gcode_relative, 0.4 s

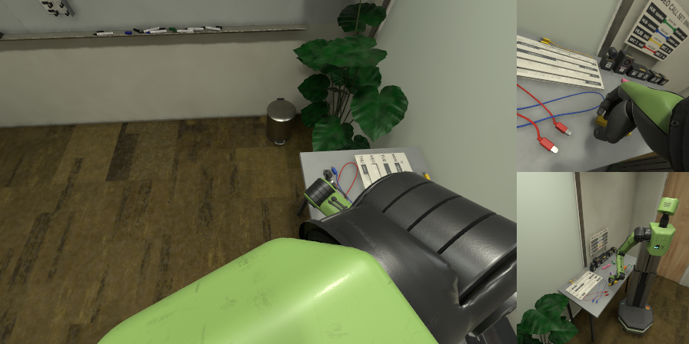R 163 -378 94, 5 -9 -99, -81 -58 1, 24, tips 15 27 124, 24 66 125, 6 66 125, -10 40 66. Base. Head -28 62. Camera 107 -30 840, 42 -22 -88, -47 -88 0

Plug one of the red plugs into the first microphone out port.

G91 G1 X-4.1 Y1.2 Z-3.8 A-1.0 B0.5 C-3.7 S23.4
